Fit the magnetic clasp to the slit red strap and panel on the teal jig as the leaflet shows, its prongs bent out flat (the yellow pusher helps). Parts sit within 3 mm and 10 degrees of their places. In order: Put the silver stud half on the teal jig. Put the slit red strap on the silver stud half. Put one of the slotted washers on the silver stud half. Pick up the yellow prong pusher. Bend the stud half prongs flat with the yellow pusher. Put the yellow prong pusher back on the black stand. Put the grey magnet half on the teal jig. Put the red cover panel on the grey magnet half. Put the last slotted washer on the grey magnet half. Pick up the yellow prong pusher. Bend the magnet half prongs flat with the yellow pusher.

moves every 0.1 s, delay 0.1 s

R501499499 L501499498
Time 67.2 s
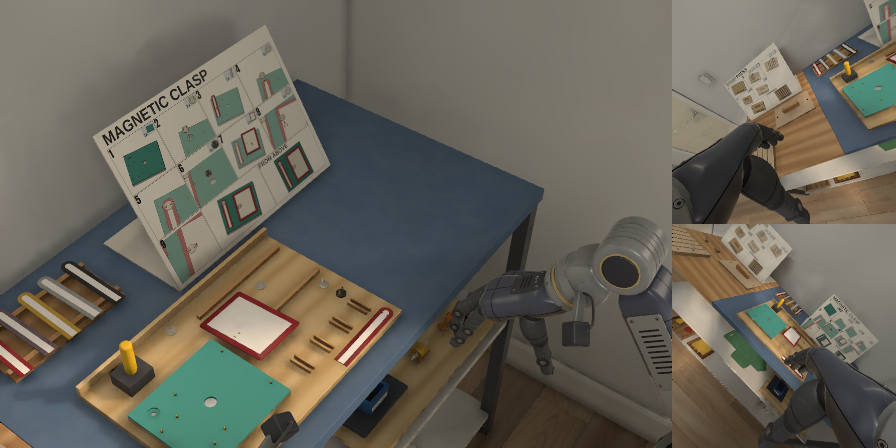C544 R554728438500600500409500541096t515488623i521606624m504606625r487607622l472604602e617737404 L461723366500600500591500459096t515512623i521394624m504394625r487393622l472396602e530726325

B502497503
R500499498 B508490512
B516480524
L498501503 B524471536
B530463545
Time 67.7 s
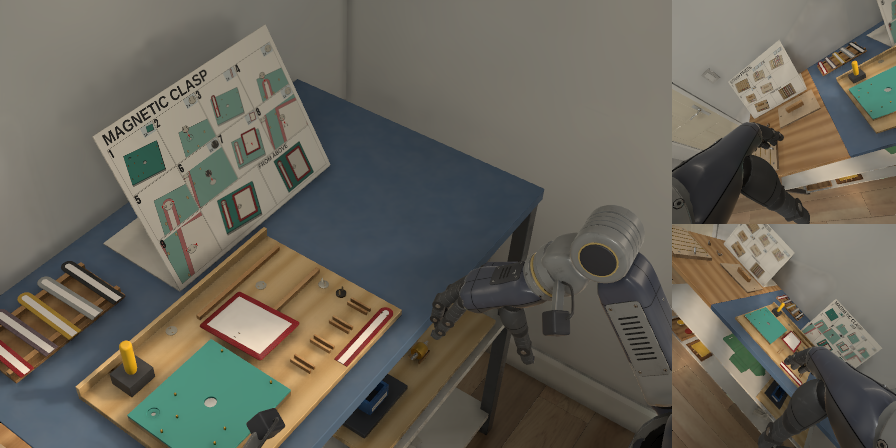C544 R546727443500600500407500536096t515488623i521606624m504606625r487607622l472604602e612737411 L456723366500600500593500464096t515512623i521394624m504394625r487393622l472396602e528726329

B536457552
B539454556
B540453559
B540453559
B538455556
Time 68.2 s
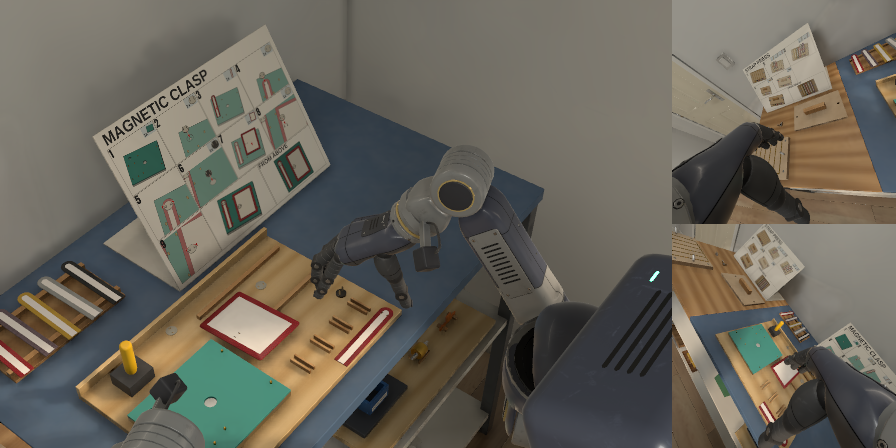C544 R501728465500600500401500514096t515488623i521606624m504606625r487607622l472604602e571737450 L432723370500600500599500486096t515512623i521394624m504394625r487393622l472396602e509726350

B534460550
B528466542
B521474532
B514483520
B506493509
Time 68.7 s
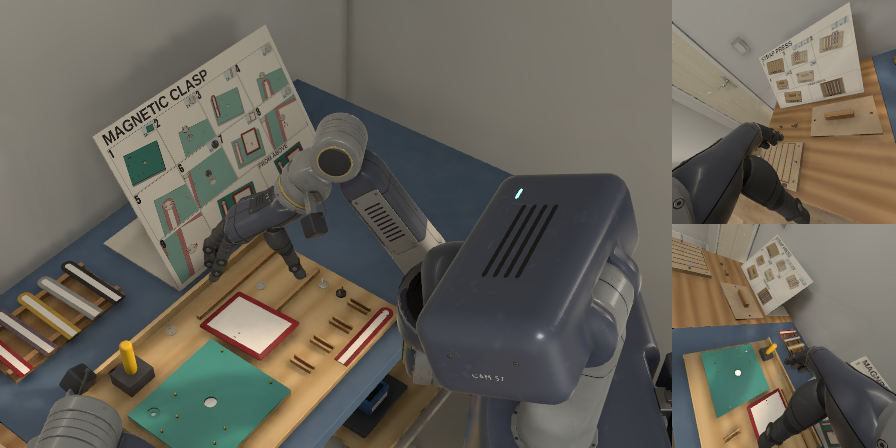C544 R472728472501600500400501500096t515488623i521606624m504606625r487607622l472604602e546737467 L417723369500600500600500500096t515512623i521394624m504394625r487393622l472396602e498726359

hold
L503499498
hold
hold
hold
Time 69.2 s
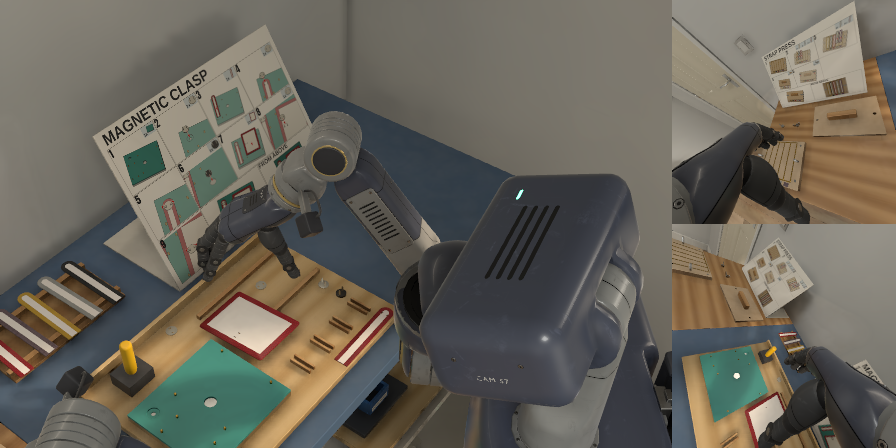C544 R472728472500600500400500499096t515488623i521606624m504606625r487607622l472604602e543737468 L417723368500600500600500501096t515512623i521394624m504394625r487393622l472396602e496726360

hold
hold
hold
hold
hold
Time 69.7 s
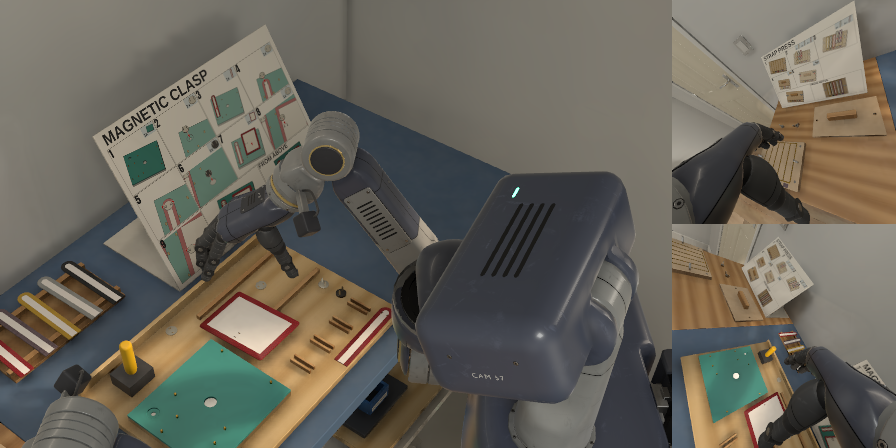C544 R471728472500600500400500499096t515488623i521606624m504606625r487607622l472604602e543737468 L417723368500600500600500501096t515512623i521394624m504394625r487393622l472396602e496726360

Ri499500500m500495500r500499500
Ri497500500m500471496r500482501l500495503
Ri495500500m501446477r501452490l503467506
Ri495500500m502446460r502437461l507440489
Rm502467455r502455449l507442460
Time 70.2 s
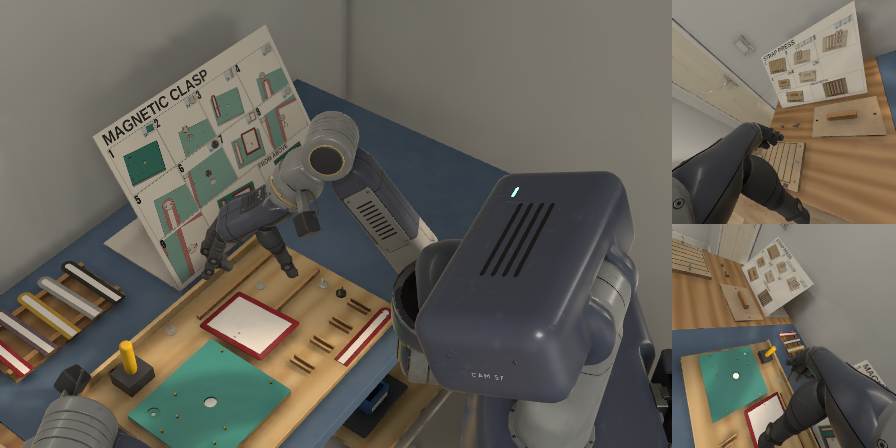C544 R471728472500600500400500499082t515488623i517605624m505564613r488573619l474584609e543737468 L417723368500600500600500501096t515512623i521394624m504394625r487393622l472396602e496726360

Rm501489470r502481459l502469454
Rr501497482l501494468
Rr500499496l501500491
Rr500500495l501500496
hold
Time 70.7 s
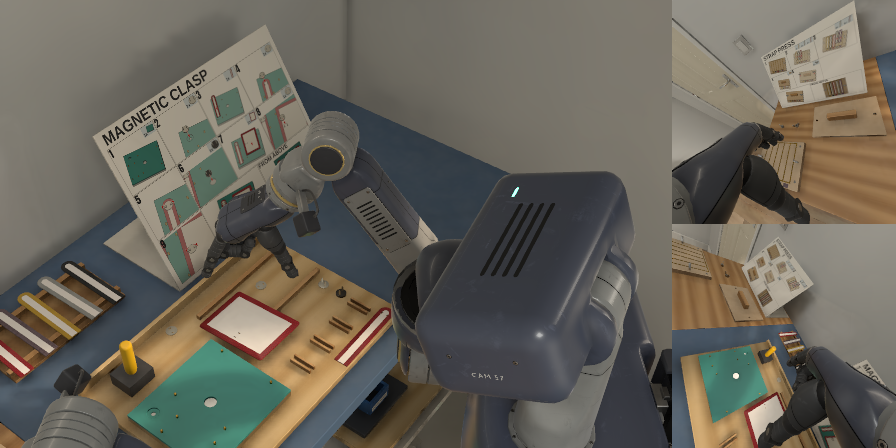C544 R471728472500600500400500499072t515488623i515605624m506544575r490540570l479538562e543737468 L417723368500600500600500501096t515512623i521394624m504394625r487393622l472396602e496726360

R502500500t500505502i500490502
R503502503500499500500t500512501i500483498
R506506508500497500500t500511501i500484497
R509510515500496500500t500511499i500487489
R512514521500494501500t500509495i501488485
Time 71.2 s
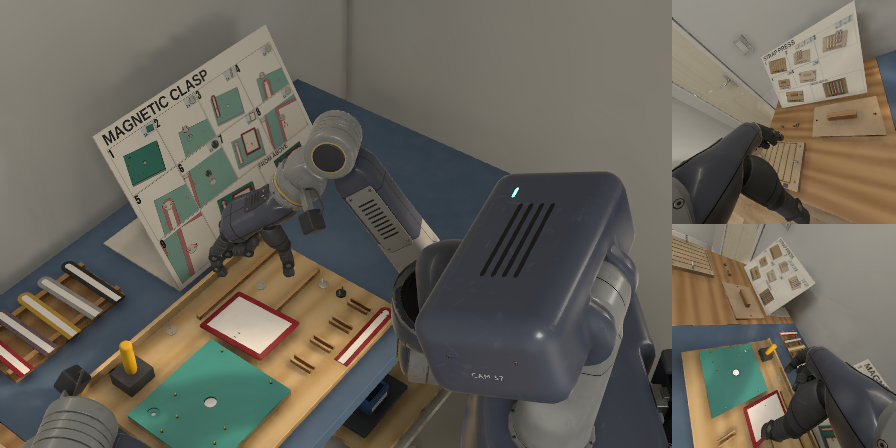C544 R473730475500600500400500496052t515499624i515588622m506544575r490540566l479539560e544738468 L417723368500600500600500501096t515512623i521394624m504394625r487393622l472396602e496726360

R515518526500492501500t500512488i501489487
R517521531500490501500t500512484i501490493
R519523535500488501500t501510487i501491498
R520524537501486501500t501511493i501495500
R520525538501486500500t501510497i501495500e508491506
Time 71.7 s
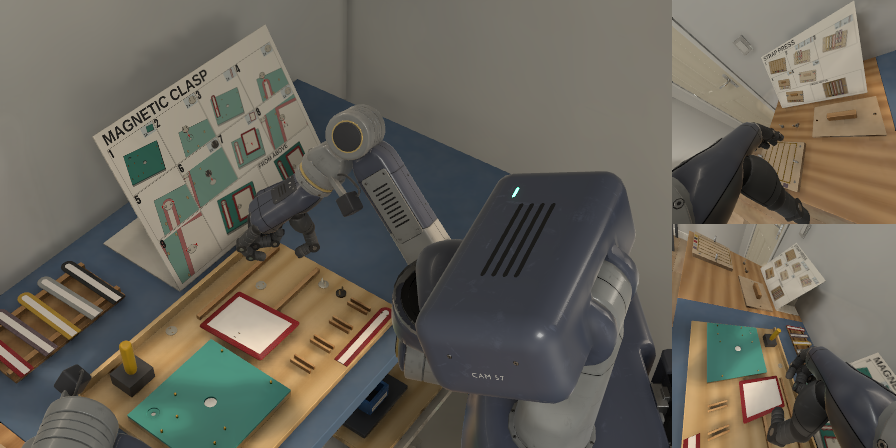C544 R481742492499600499403498477026t516516608i517570608m506544575r490540566l479539560e548741464 L417723368500600500600500501096t515512623i521394624m504394625r487393622l472396602e496726360

R520526538501485500500t500505499i500499500
R520527537501485501500t500503498i501495498m500500498r500500499l500500499
R519529534500486501500t500499500i500499500m501500500r500501500l501500500
R516532530500488501500t501503500l501500500
R513534525501489500500t500501500i500498500m500500501l500500501
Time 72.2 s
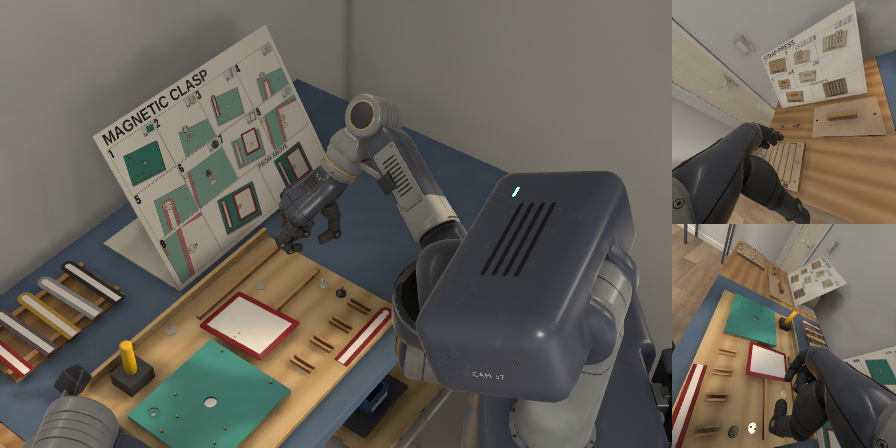C544 R491758513498600498412497452017t517523606i518566607m506543574r490540566l479539559e550735469 L417723368500600500600500501096t515512623i521394624m504394625r487393622l472396602e496726360

R510535518501491500500t501509498i501491497m500500498r500500498l500500498
R507533511501494500500t500502500i500501500m499500500r500499500l499500500
R504528505501497500500i499503501
R503523501m500500501r500500501l500500501
R501517499e500501499
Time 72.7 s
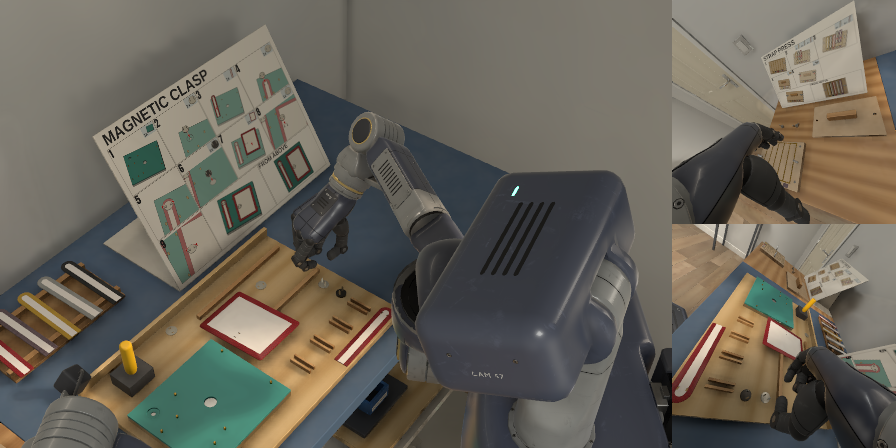C544 R495776521498600498419497442012t517528606i517566607m506543574r490540566l478539559e546732472 L417723368500600500600500501096t515512623i521394624m504394625r487393622l472396602e496726360

R501511499
R501506500
R501504499
hold
hold
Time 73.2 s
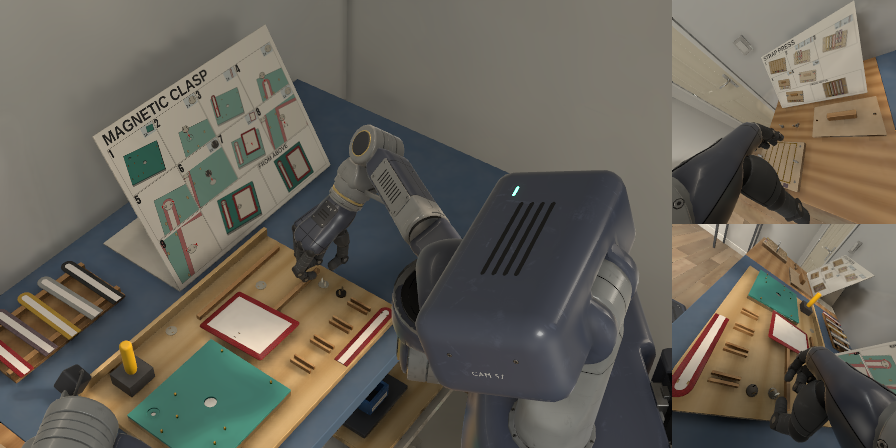C544 R495781521498600498419497442013t517527606i517567608m506543574r490540566l479539559e546733471 L417723368500600500600500501096t515512623i521394624m504394625r487393622l472396602e496726360

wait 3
R501498498
hold
hold
R501500499
R501505499
R500511498
